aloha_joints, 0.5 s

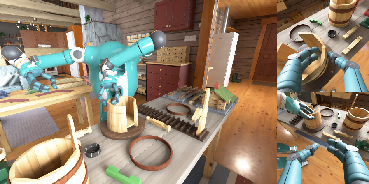R joints 20 79 2 113 115 -65 50, 426 -277 207, 31 70 -64, 91 -41 0, 23, tips 0 -20 146, 12 19 147, -12 20 147. L joints 108 31 -97 117 -132 85 21, 469 -12 128, 72 2 -70, -9 -99 -12, 22, tips 0 20 145, 12 -19 147, -12 -19 147. Torso joints 479. Base. Camera 1045 46 364, -94 14 -31, 15 99 -1
[1.887, 0.537, -1.690, 2.046, -2.303, 1.485, 0.359, 0.18, 0.000, 0.020, 0.145, 0.012, -0.019, 0.147, -0.012, -0.019, 0.147, 0.344, 1.385, 0.036, 1.973, 2.015, -1.133, 0.872, 0.18, 0.000, -0.020, 0.146, 0.012, 0.019, 0.147, -0.012, 0.020, 0.147, 0.479, 0.000, 0.000, 0.000]

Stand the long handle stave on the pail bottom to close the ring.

[1.911, 0.910, -1.639, 2.229, -2.259, 1.209, 0.140, 0.18, 0.000, 0.020, 0.145, 0.012, -0.020, 0.147, -0.012, -0.019, 0.147, 0.345, 1.386, 0.036, 1.974, 2.015, -1.132, 0.873, 0.18, 0.000, -0.020, 0.146, 0.012, 0.020, 0.146, -0.012, 0.020, 0.147, 0.479, 0.000, 0.000, 0.000]
